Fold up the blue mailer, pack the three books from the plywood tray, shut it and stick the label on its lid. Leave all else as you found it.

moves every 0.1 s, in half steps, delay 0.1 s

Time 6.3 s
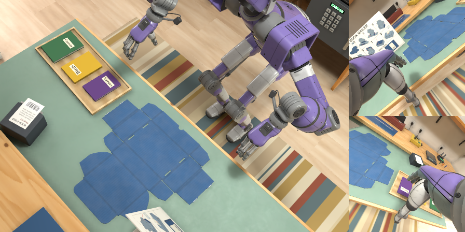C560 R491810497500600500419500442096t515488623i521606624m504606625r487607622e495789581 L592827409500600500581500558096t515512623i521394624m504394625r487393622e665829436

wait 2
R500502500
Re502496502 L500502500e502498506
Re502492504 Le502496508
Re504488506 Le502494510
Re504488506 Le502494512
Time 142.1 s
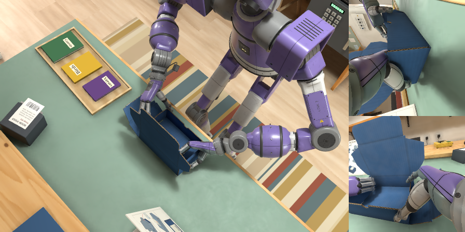C560 R509844444536570438423485438096t516489623i521596626m512610623r488592621e518805563 L534852398445555437577505437012t512465623i521436623m504439624r487438622e648801407

L496522500482502492500t504489496i500502500m501504499r500501500
L496520500484502496500t504489497m500504499r500502500
L496520500488500500500
Lr500501500
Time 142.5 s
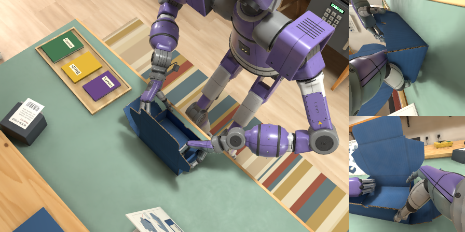C560 R509844444536570438423485438096t516489623i521596626m512610623r488592621e518805563 L534853397450556434577493436009t513463623i521438623m504441624r487439622e645800403

L496518500
hold
Lt504486495i500502500m501504499
L496514500494500510500t506473487i499510497m501508496
L496510500498500512500t507466481i499514495m501511495
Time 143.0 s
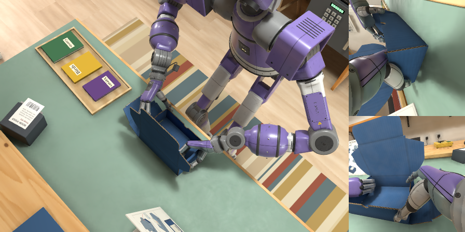C560 R509844444536570438423485438096t516489623i521596626m512610623r488592621e518805563 L534853397450556434577493436007t513463623i521439623m504441625r487440622e645799403

L496508500498500512500t507466481
L494506500496502512500t507465481i500513495m500512495r500502500
Li500512495
hold
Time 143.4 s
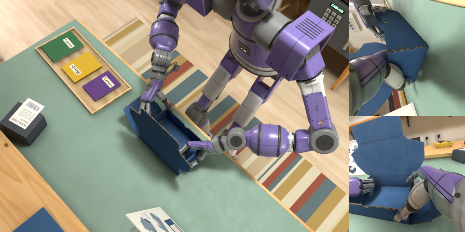C560 R509844444536570438423485438096t516489623i521596626m512610623r488592621e518805563 L534853397450556434578496437003t513462622i521443622m504442624r487441622e646800404

L496506500t507464480r501506498
hold
Lt506467483i499510496m501511495
L494510500t505474488i499506498m501509496r500504499
L494514500494502506500t504478491i499503499m501507497r500503499
L496518500490502502500t504481492i500501499m500506497r500502499
L496520500488502502500t504483494i500500499m500505498
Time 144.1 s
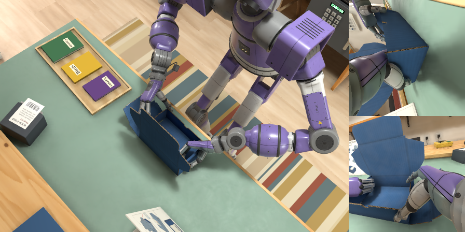C560 R509844444536570438423485438096t516489623i521596626m512610623r488592621e518805563 L534853397450556434578495437004t513462623i520443623m504443625r487442622e646800404

L494522500490502502500t504485495i500499500m500504498
L494524500490502502500t503486495
Lt504487496i500499501
Lt504488496
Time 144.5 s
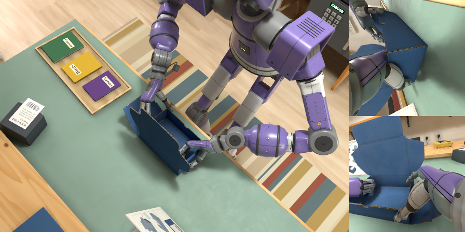C560 R509844444536570438423485438096t516489623i521596626m512610623r488592621e518805563 L534853397451556433576491436005t513463623i520441623m504443624r488443621e644799403

Lm500503499
Lt504488496r500501500
Lt503491497m500502499
L496514500496498514500t501497499m500501500r500501500
L496506498502498520500t500501500i500499500m500499500r500499500
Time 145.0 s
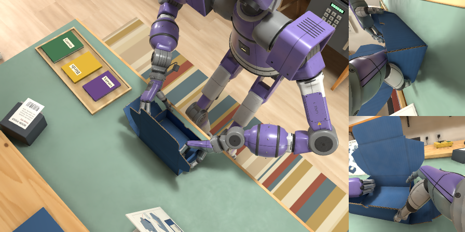C560 R509844444536570438423485438096t516489623i521596626m512610623r488592621e518805563 L534853398451556434576491436006t513463623i520441623m504442625r487443621e644799402

L496502498504500522500t500501500i500498500m500499500
L496498498504500522500t500501500i500497500m500498500r500498500
L496492498506500520500t500501499i500497500m500498499r500498500
L496488498508500520500t500505500i500494501m500494500r500494499
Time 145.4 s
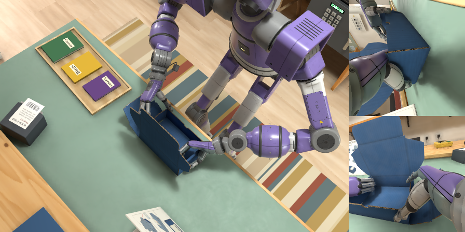C560 R509844444536570438423485438096t516489623i521596626m512609623r488592621e518805563 L534852398445556438577504437013t513467624i520438623m504439625r487440622e647800406

L494488500510500520500t502506500i500493501m501493499r500493499
L496490502510500516500t502507501i500492502m501493500r500493500
L498494500506500510500t502503501i501493501m500497500
L498498498502500504500i501495501m500500501
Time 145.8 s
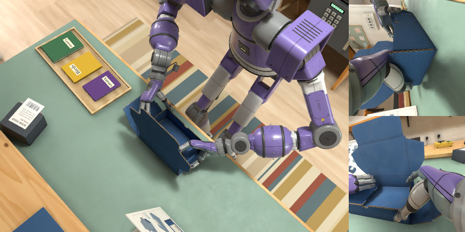C560 R509844444536570438423485438096t516489623i521596626m512609623r488592621e518805563 L533850398439554442576518437028t514474624i521429625m504431625r487433621e650802410

Li501497500
L498502500
Li500501500
Lt500498500m500502500r500501500
L500502498502500500500t500495500i499505500m500505500r500505500
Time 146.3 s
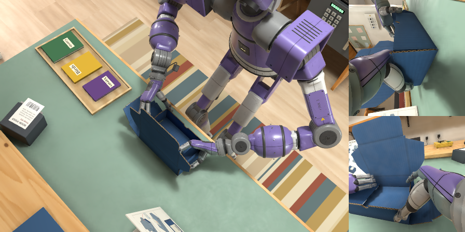C560 R509844444536570438423485438096t516489623i521596626m512609623r488592621e518805563 L533849398439553442576519437030t515474624i522425625m504432626r487432621e650803411

L500502498502500502500t500498500i500501500m500501500
L502506496502500502500t501496499i500503499m500501499r500502500
L502510496t501491497i500504499m500502498
L502514496t501487496i499507498m500505498
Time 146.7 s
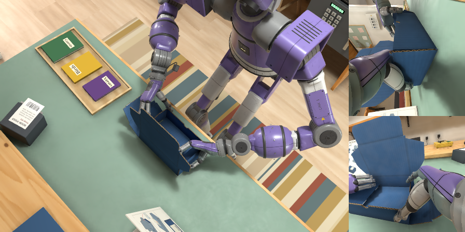C560 R509844444536570438423485438096t516489623i521596626m512609623r488592621e518805563 L533850398438553442575520438026t515472625i521427625m504433626r487436621e650803412

L502516498498500498500t501490497
L500516500494500492500t503491497i500505499m500505498
L498518500488500488500m500505498
L498520500486500486500t504491498m500505499r500501500
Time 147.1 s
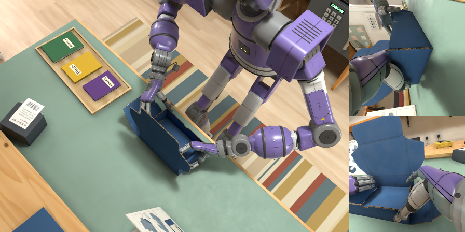C560 R509844444536570438423485438096t516489623i521596626m512610623r488592621e518805563 L533851397440554441576518438017t513466622i520433624m504435624r487435621e650803411

L498522502486500488500t503490498i500502500m500503500
L498520502484502488500i500502500
L498520502482502490500t503489497i500503500m500502500r500502500
L496520500482502492500t504489497m500503500r500502500e490510504
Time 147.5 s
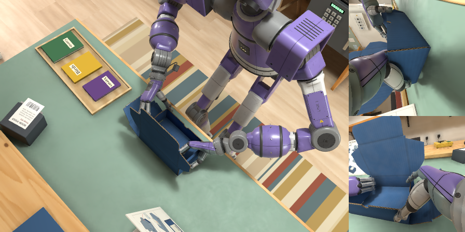C560 R509844444536570438423485438096t516489623i521596626m512610623r488592621e518805563 L534852398446556437577504437012t512465623i521436624m504438624r487436621e647801406

L496520500484500494500t504489497i500503500r500503500e490510506
L498520500488500498500e496516516
Lm500502499r500501500
hold
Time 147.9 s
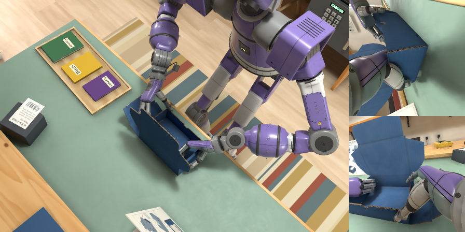C560 R509844444536570438423485438096t516489623i521596626m512610623r488592621e518805563 L534853397450556434577493436008t513463623i521439624m504440624r487439621e645799402

hold
L496514500494500510500t504486495i500503499m501503499
L496510500498500512500t506474488i500510496m501506497
L496508500498500514500t507466482i499514494m501509496
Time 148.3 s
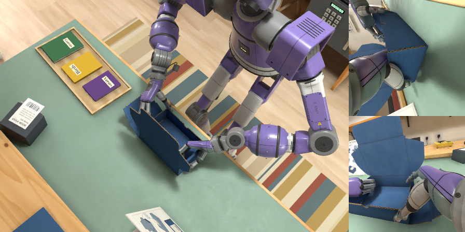C560 R509844444536570438423485438096t516489623i521596626m512610623r488592621e518805563 L534853397450556434577493436007t513463623i521440624m504440624r487439621e645799402

L494506500
L496506502496502510500t507465480i499514494m500510496r500502500
hold
hold
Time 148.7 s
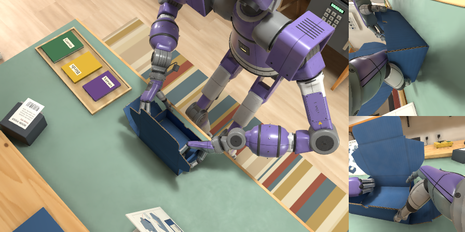C560 R509844444536570438423485438096t516489623i521596626m512610623r488592621e518805563 L534853397450556434578497438003t513461622i520443622m505442624r487439621e646800404

L494506502494504508500r501506498
L494508502t506468483i500512495
L494512500492504506500t505474488i500507497m500507497r500504499
L496514500t504478490i500504498m500505498r500502499
L496518500490504502500t504481493i500503499m500504499r500503499
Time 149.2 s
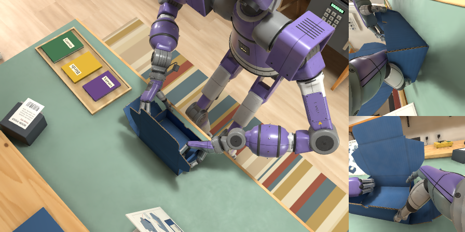C560 R509844444536570438423485438096t516489623i521596626m512610623r488592621e518805563 L534853397450556434578496437004t513462623i521443623m504442624r487442621e646800404

L494522500488502502500t504484494i500502500m500503499
L494524500488502502500t504485495i500501500r500502499
Lt504486495
L494524500t504487496i500501500m501502500
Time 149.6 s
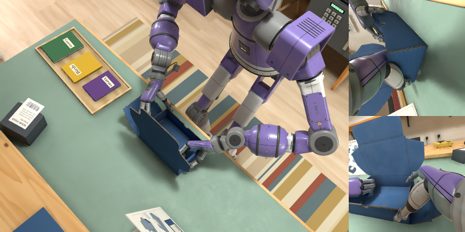C560 R509844444536570438423485438096t516489623i521596626m512610623r488592621e518805563 L534853397451556433576492436005t513462623i521442623m504442624r487442621e644799402

Lt504488496i500500499
Li500499500
Lm500502499
Lt503491497m500501499r501500500
L496514500494500514500t501497499i500501500r501500500
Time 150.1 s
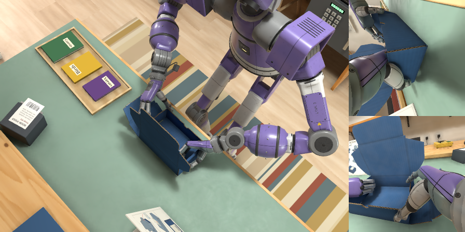C560 R509844444536570438423485438096t516489623i521596626m512610623r488592621e518805563 L534853397451557434576491436006t513463623i521441623m504442624r487443621e644798401

L496504498500500518500t500501500i500500499m500499500r500499500
L496500498504500522500t500501500i500499500m500499500r499499500
L496496498504498524500t500501500i500498500m500498500r499498500
L496492498506500522500t500501500i500497501m500498500r500498500
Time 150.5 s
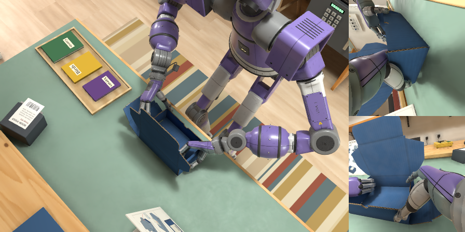C560 R509844444536570438423485438096t516489623i521596626m512610623r488592621e518805563 L534853398447557437577501436011t513466624i521440623m504440625r487441621e646799403

L496488500508500520500t500505500i500494501m500494500r500494500
L496488500510500518500t501507500i500491501m500493500r500493500
L496490502510500516500t502507500i500489501m500493500
L496494500506500510500t502504500i500491501m500497500
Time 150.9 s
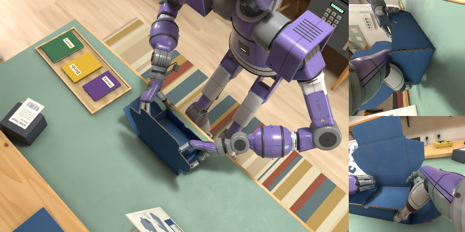C560 R509844444536570438423485438096t516489623i521596626m512609623r488592621e518805563 L533850398440555441576516437024t513472624i521432624m504434625r487434621e649802409

Lt501501500i500493501m500500501
Lt501499501
Li500502500m500501500
Lr500502501
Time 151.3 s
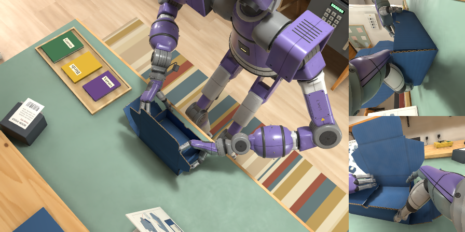C560 R509844444536570438423485438096t516489623i521596626m512609623r488592621e518805563 L533849398439554442576519438031t515474624i521423625m504432626r487433621e650803411

L500502498502500502500t500495500i500505500r500504501
L502502498t500499500i500505500r500505500
L502506496t501491497m500503499r501500500
L502510496t502483494i500508498m500505498
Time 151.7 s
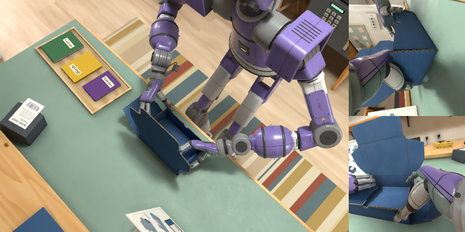C560 R509844444536570438423485438096t516489623i521596626m512609623r488592621e518805563 L533849398438553442576520438027t515472625i521427626m504432625r487437622e650803411

L502516496t501489497i500505499m500503499
L500518498498500496500m500503499
L498518502494500492500t503494499m500503499
L498520502488500488500t504491498i500503499m500505499r500501500
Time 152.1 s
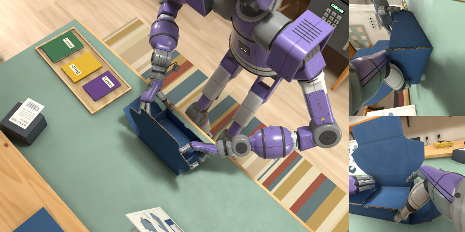C560 R509844444536570438423485438096t516489623i521596626m512610623r488592621e518805563 L533851397439554442576518438017t513466623i521432625m504434624r488435622e650803412

L498522502486500488500t504490497i500504499
L498522502484502488500t503488496i500504499r500502500
L496520502482502488500t503487497i500503500m500503500
L496520502482500490500t503488497
